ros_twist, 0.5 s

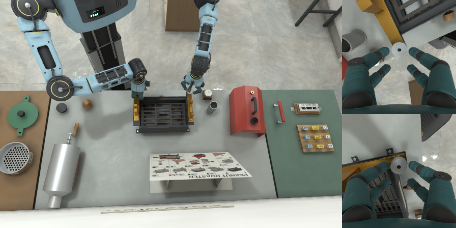R 332 6 962, 0 -1 -100, -73 68 -1, 32, tips 18 -24 131, 19 24 131, -19 24 131, -19 -24 131. L 453 246 972, 0 -1 -100, -85 -53 0, 32, tips 18 24 131, 19 -24 131, -19 -24 131, -19 24 131. Base. Camera 803 -208 2026, -25 25 -93, 55 83 8

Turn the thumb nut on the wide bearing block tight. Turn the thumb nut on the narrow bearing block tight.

right_twist: {linear: {x: -0.036, y: 0.004, z: -0.001}, angular: {x: 0.01, y: 0.01, z: 2.05}}
right_gripper: {position: 0.033}
right_thumb: {thumb_x: 0.000, thumb_y: 0.000, thumb_z: 0.000}
right_index: {index_x: 0.000, index_y: 0.000, index_z: 0.000}
right_middle: {middle_x: 0.000, middle_y: 0.000, middle_z: 0.000}
right_ring: {ring_x: 0.000, ring_y: 0.000, ring_z: 0.000}
left_twist: {linear: {x: -0.012, y: -0.034, z: -0.013}, angular: {x: 0.00, y: 0.01, z: 2.05}}
left_gripper: {position: 0.032}
left_thumb: {thumb_x: 0.000, thumb_y: 0.000, thumb_z: 0.000}
left_index: {index_x: 0.000, index_y: 0.000, index_z: 0.000}
left_middle: {middle_x: 0.000, middle_y: 0.000, middle_z: 0.000}
left_ring: {ring_x: 0.000, ring_y: 0.000, ring_z: 0.000}
cmd_vel: {linear: {x: 0.000, y: 0.000}, angular: {z: 0.000}}
